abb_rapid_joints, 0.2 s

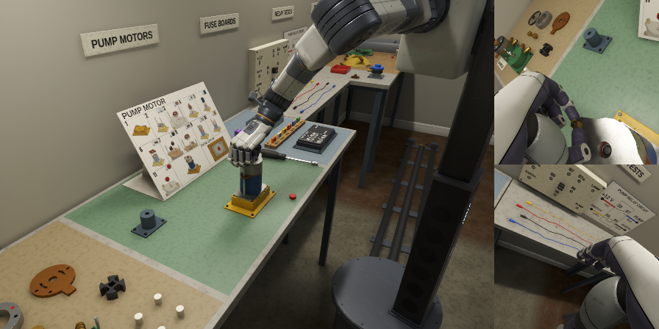R joints -46 65 92 129 93 -98 14, 305 -470 496, 0 0 -100, 100 0 0, 96, tips 15 -12 123, 21 106 124, 4 106 125, -13 107 122, -28 104 102. L joints 65 95 -109 117 30 -68 128, 317 561 145, 0 0 -100, -21 -98 0, 2, tips 17 -33 107, 18 -57 108, 7 -43 74, -10 -40 66, -21 -39 59. Torso joints 901. Camera -264 1165 608, 60 -64 -48, -73 -69 0
T_ROB_R: MoveAbsJ [-46.0,65.3,92.0,128.6,93.0,-98.4,14.1], vmax, fine, tool0;
T_ROB_R: g_MoveTo 96.0;
T_ROB_R: Set_thumb [14.9,-12.0,123.1];
T_ROB_R: Set_index [21.1,105.7,124.2];
T_ROB_R: Set_middle [3.9,106.3,125.3];
T_ROB_R: Set_ring [-12.6,106.7,121.6];
T_ROB_R: Set_little [-28.1,104.4,102.2];
T_ROB_L: MoveAbsJ [65.0,94.5,-109.1,116.7,30.3,-68.3,127.7], vmax, fine, tool0;
T_ROB_L: g_MoveTo 2.1;
T_ROB_L: Set_thumb [17.3,-33.2,106.6];
T_ROB_L: Set_index [18.5,-57.1,108.0];
T_ROB_L: Set_middle [6.6,-43.4,74.3];
T_ROB_L: Set_ring [-9.6,-40.3,65.7];
T_ROB_L: Set_little [-21.0,-39.0,59.2];
Set_torso [900.6];

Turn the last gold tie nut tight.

T_ROB_R: MoveAbsJ [-45.9,65.2,92.1,128.6,93.0,-98.5,14.0], vmax, fine, tool0;
T_ROB_L: MoveAbsJ [64.5,95.5,-109.2,117.2,28.3,-66.1,125.6], vmax, fine, tool0;
T_ROB_L: g_MoveTo 3.7;
T_ROB_L: Set_thumb [17.1,-30.2,106.6];
T_ROB_L: Set_index [18.2,-53.8,107.9];
T_ROB_L: Set_middle [6.5,-43.9,73.8];
T_ROB_L: Set_ring [-9.7,-40.3,65.5];
T_ROB_L: Set_little [-20.7,-39.1,59.3];
